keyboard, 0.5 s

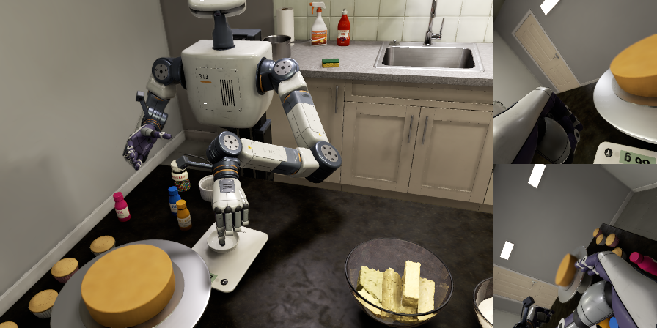R -315 527 988, 60 -10 -79, -77 19 -61, 96, tips 15 -12 123, 21 106 124, 4 106 125, -13 107 122, -28 104 102. L -102 613 679, -6 91 -40, -16 39 91, 0, tips 21 -44 81, 17 -48 125, 6 -43 74, -10 -40 66, -22 -39 59. Camera 749, -4 52 85, 100 8 0

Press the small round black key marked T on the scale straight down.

L> d2 r23 w3
